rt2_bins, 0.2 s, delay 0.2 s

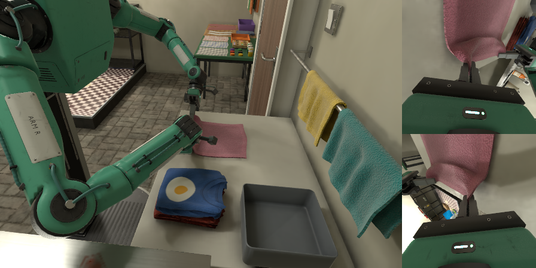R 427 1 40, -17 68 -71, 9 -71 -70, 3. L 431 188 39, -3 -71 -71, -1 -71 71, 5. Base. Camera 561 -734 571, -8 83 -55, 99 11 3

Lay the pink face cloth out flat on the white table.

0 126 128 125 128 128 128 255 125 128 125 128 128 128 255 128 128 128
